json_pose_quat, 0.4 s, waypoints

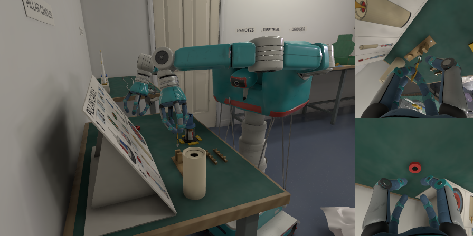R 588 -184 82, 39 7 -92, 46 85 26, 42, tips 0 -27 123, 28 0 123, 0 28 123, -28 0 123. L 602 154 113, 11 40 -91, -29 -86 -42, 53, tips 0 39 123, 5 0 122, 0 -27 123, -6 0 122. Camera 941 646 366, -54 -77 -34, -82 58 -3
{"right": {"position": [0.588, -0.184, 0.082], "rotation": [0.184, 0.260, 0.944, 0.090], "gripper": 0.042, "thumb": [0.000, -0.027, 0.123], "index": [0.028, 0.000, 0.123], "middle": [0.000, 0.028, 0.123], "ring": [-0.028, 0.000, 0.123]}, "left": {"position": [0.602, 0.154, 0.113], "rotation": [0.212, -0.965, 0.153, -0.025], "gripper": 0.053, "thumb": [0.000, 0.039, 0.123], "index": [0.005, 0.000, 0.122], "middle": [0.000, -0.027, 0.123], "ring": [-0.006, 0.000, 0.122]}}

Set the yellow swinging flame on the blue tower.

{"right": {"index": [0.027, 0.000, 0.123]}, "left": {"position": [0.495, 0.067, 0.175], "rotation": [0.211, -0.966, 0.148, -0.020], "index": [-0.016, 0.000, 0.106], "ring": [0.016, 0.000, 0.106]}}
